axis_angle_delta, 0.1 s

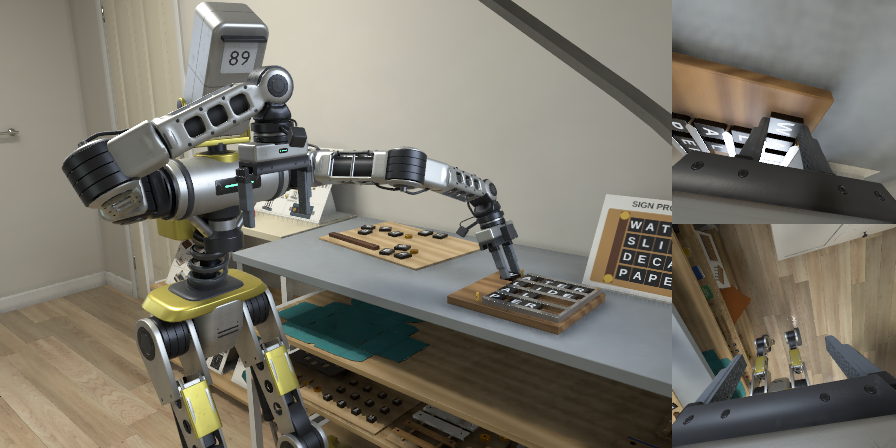R 386 -120 307, 0 0 -100, 0 -100 0, 110. L 456 554 39, 41 0 -91, 0 100 0, 41. Base. Camera 1125 -717 519, -69 68 -24, 71 70 -4

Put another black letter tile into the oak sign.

right position: 0.0 0.0 0.0
left position: 0.0 0.0 0.0; gripper: 5.5
base: 0.0 0.0 0.0
